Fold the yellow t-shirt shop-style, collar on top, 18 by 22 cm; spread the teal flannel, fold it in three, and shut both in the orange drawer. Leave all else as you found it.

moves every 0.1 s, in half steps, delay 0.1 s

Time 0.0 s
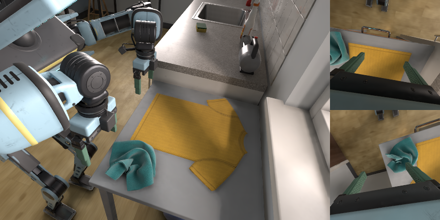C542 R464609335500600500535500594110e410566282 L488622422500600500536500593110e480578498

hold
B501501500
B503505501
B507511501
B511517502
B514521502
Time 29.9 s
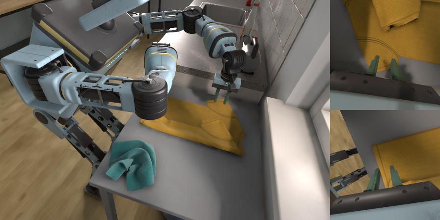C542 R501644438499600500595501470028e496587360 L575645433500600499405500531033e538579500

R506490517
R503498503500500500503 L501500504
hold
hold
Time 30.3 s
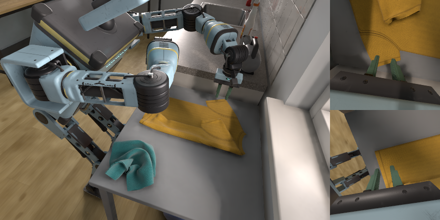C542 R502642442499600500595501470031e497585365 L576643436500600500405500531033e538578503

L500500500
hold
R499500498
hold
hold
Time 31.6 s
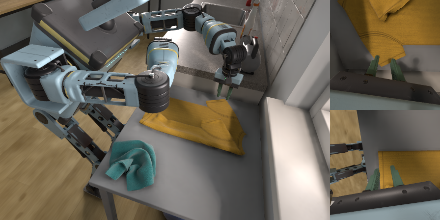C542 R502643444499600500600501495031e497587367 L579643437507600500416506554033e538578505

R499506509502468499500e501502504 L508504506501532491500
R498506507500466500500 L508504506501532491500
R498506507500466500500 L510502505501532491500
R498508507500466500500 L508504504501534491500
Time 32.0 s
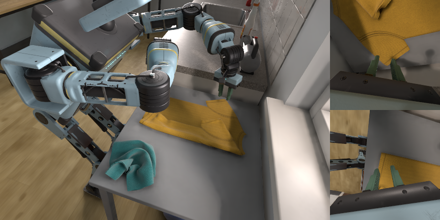C542 R502644445499600500598501519031e498587368 L581644438514599499432510573033e538578507

R500508506500466500500 L508506504501536489500
R500508506500466500500 L508506504501536489500
R498508507500466500500 L506506506501534491500
R498508507500464500500 L506506506503534490500
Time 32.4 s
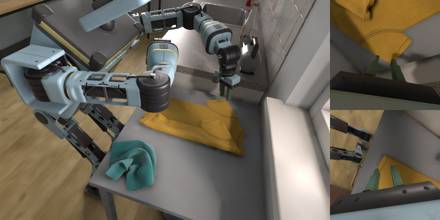C542 R502646447499600500591501541031e498589370 L582645439520598496451514586033e538579511

R500508506500464500500 L506506506505534490500e496494514
R499508504500466500500 L506506504505534490500
R499508504500468500500 L506506506506532487500
R498508505500468500500 L505510509506530487500
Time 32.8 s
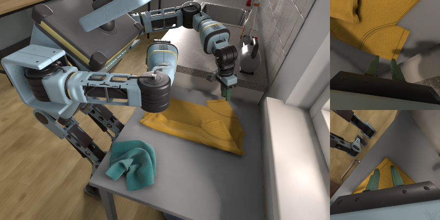C542 R502648448499600500576501565031e498591371 L584646440526596492479514597033e537578514

R498510505500468500500 L506512506507530489500
R499510503500468500500 L506512506509528489500
R499510503500470500500 L505512507507528489500
R499510504500472500500 L504512505507528489500
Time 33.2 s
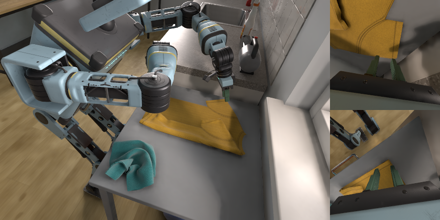C542 R501650449499600500558501582031e498592372 L585648442533594491502509600033e537579516

R499510504500472500500 L505512507507526489500
R499508503500474500500 L504512505505524490500
R498508501502476499500 L504510505506522492500
R498508501502478499500 L503510503506518492500
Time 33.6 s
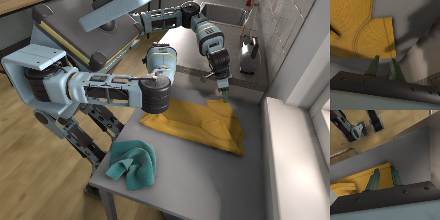C542 R501652450499600500540501592031e499593373 L586651443538592488522504597033e536580519

R500504500500488500500 L503506501502512495500
hold
R501500502 L500500500
hold
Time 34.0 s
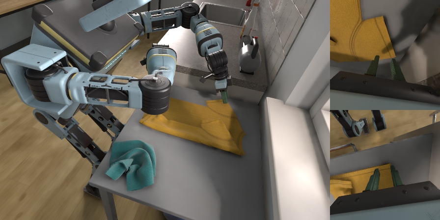C542 R501653450500600500530500595031e499594373 L586652444540590486531500595033e536581520

hold
R500504500 L500504500
R499508498 L498508501
R501510497 L498510501
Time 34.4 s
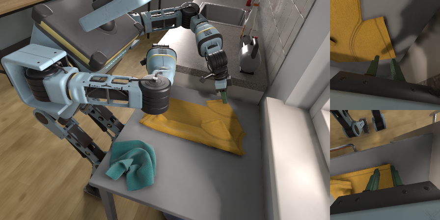C542 R501653450500600500531500595031e499594373 L586653444540591486531500595033e536581520

R501510497 L498510501
R502512499 L496512501
R500512500 L496512501
R500510500 L498510501
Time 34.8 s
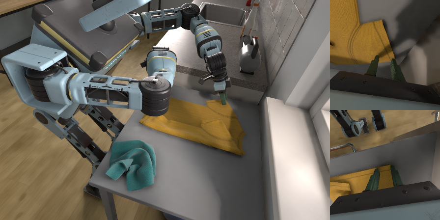C542 R501656450499600500531500595031e499596373 L586655444540591486531500595033e537582520

R499508498 L498508501
hold
hold
R502504499
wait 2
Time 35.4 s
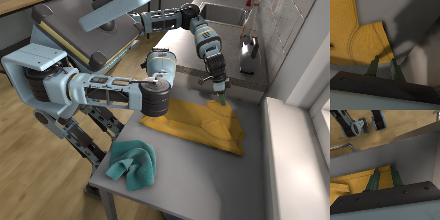C542 R501657449499600500531500595031e498596373 L585656444541590486531500595033e537583520

hold
R499502498500500500494 L499506498501500502493
R501502496500500500490 L499506496501500502490
R500502494 L498506494
R500502494500500500493 L498506494500500500491
R498502494 L497506492
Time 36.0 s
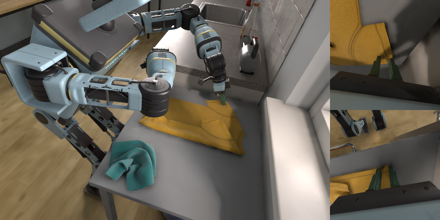C542 R501657449499600500531500595021e498596372 L585656443540590487531500595023e537583520

R498502494500500500496 L498506494501500502496
R500502494 L496506495
R500502494500500500497 L498506494501500502497
R500502494 L497506492500500500500
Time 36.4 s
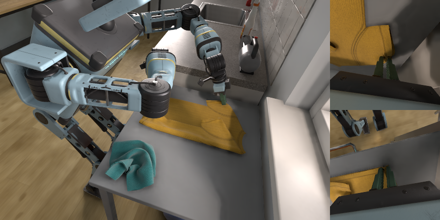C542 R501657448499600500531500595010e498596371 L585656442540591487531500595010e537583519

R500502494 L498506494500500500495
R497502492 L498506494e500494494
R498502494 L498506494
hold
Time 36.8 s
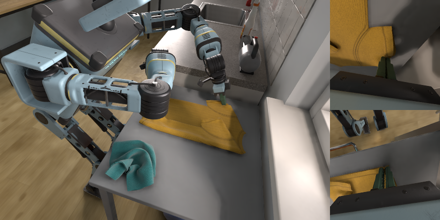C542 R500657447499600500531500595006e498596370 L585656441541590487531500595002e537582517

R501502497
hold
hold
R499500498502500499500 L499498496
R499496498506500498500 L497490492503500501500
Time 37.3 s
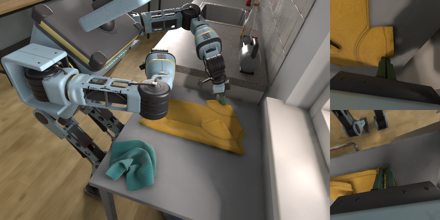C542 R500657446499600500531500595006e498596369 L584656440541590487531500595002e537582517

R501494497508500497500 L496482489504500499500
R499492496508500497500 L496478489506500498500
R499492496508500497500 L495478487
R499492498508500497500 L497476484504500499500
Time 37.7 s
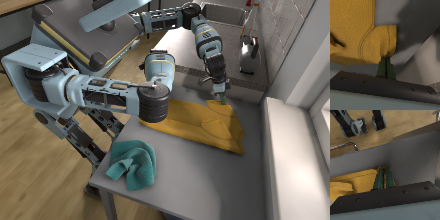C542 R500655446501600505531495595006e498596366 L584653439541591489531497595002e537580515

R499492498508500497500 L496476482506500498500
R499492496509500497500 L493476481506500498500
R498492494509500497500 L492476477506500498500
R498492494511500496500 L491472475508500497500
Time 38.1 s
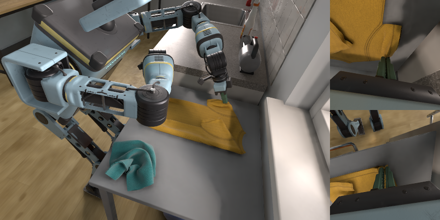C542 R500654445503599511530489595006e497597362 L582648435542590492531494595002e537577510

R498494494511500496500 L490470472509500497500
R497494492512500498500 L489470468509500497500
R497494492514500497500 L489472463508500497500
R497494491513500495500 L489474462508500497500
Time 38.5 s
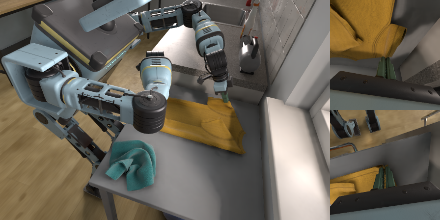C542 R499652444506598519530480593006e495598356 L580641429544590498531488594002e537573503

R497494491513500495500 L486478460509500497500
R497496492513500495500e486504467 L487484462509500497500
R497498492513500495500 L489492462509500497500
R497500492513500495500 L489500462509500497500
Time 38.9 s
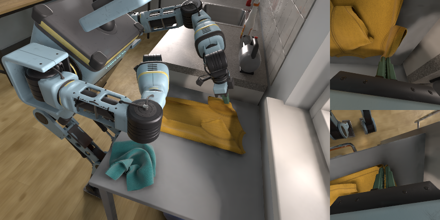C542 R499651442509595529529470591006e492600349 L578637421546589503530481593002e536571493

R497500492513500495500 L487508462509500497500
R497500491511500496500 L488512464509500497500
R499500492511500496500 L488516466509500497500
R497502492513500495500 L490518465508500497500
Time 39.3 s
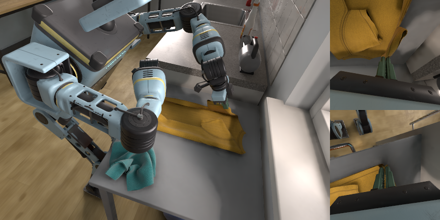C542 R498651440512592538528461587006e489602342 L575638413548587509530474592002e534572481

R497502492513500495500 L491518467508500497500
R497502492512500498500 L489518468508500497500
R498500494509500497500 L490516470508500497500
R498502494508500497500 L491516474506500498500
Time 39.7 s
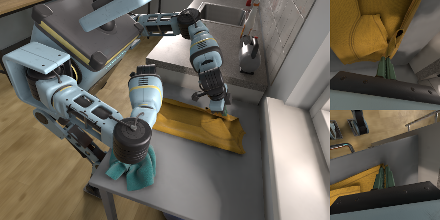C542 R498651438514588546527452583006e485606336 L573642405549586515529468590002e531575471

R499502496508500497500 L491516475506502498500
R501502496508500497500 L492516477
R499502496506500498500 L492516477504500499500
R499502496506500498500 L493516479504500499500
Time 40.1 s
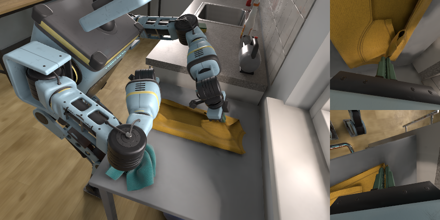C542 R498651437516585551526447580006e482609333 L571645400550585518529464589002e529578464

R499502496506500498500 L496514482506500498500
R499502496506500498500 L497512484
L497508491
hold
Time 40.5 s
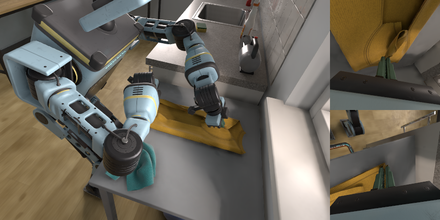C542 R497652437517582554525443578006e479611330 L570648396551584520529462588002e526582458

hold
hold
hold
hold
hold
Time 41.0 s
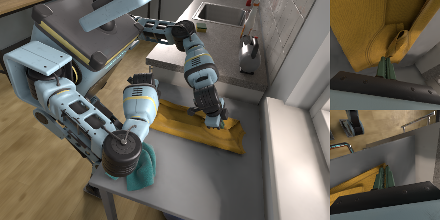C542 R497652437517582555525443578006e479611330 L570648396551584520529462588002e526582458

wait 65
Le505518502
Le511532507
Le515544512
Le511536507
R499500498 L498500494
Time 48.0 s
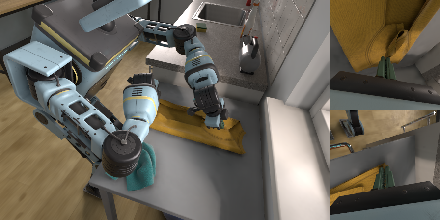C542 R497652437517582555525443578006e479611330 L570648395551584520529462588002e528587459

L497504491
R498500494 L495502487
R498502494 L495504485
R498502494 L494504483
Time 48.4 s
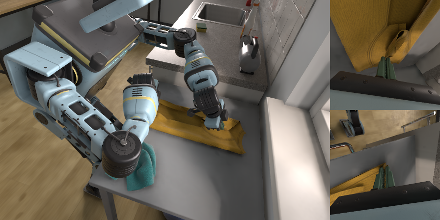C542 R497652436517582555525443578006e479611330 L569649394551584520529461588002e528590458

R498502494 L494504483
R498500494 L495504485
R499500496500500500508 L496502489500500500510
R499498496 L497500492
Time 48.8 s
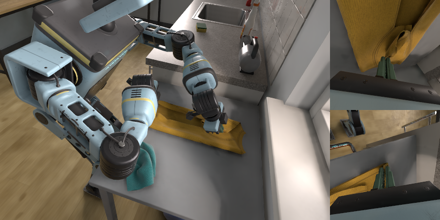C542 R497652435517582555525443578006e478611328 L568650390551584520529461588002e525591454

R499496496500500500509 L498498494500500500518
R500492494 L498494494
R499488492 L499490496
R498486494494500502500 L499488498498500501500
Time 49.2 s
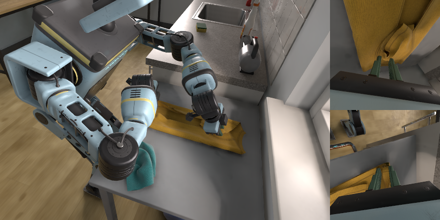C542 R496651434517582555525443578022e477611328 L568649389551584520528461588022e524591453

R499486496489500504500 L499486498494500502500
R500486500483500506500 L502484499492500503500
R501486502481500507500 L503484503490500501500
R501486504477500508500e534454537 L502486506486500503500
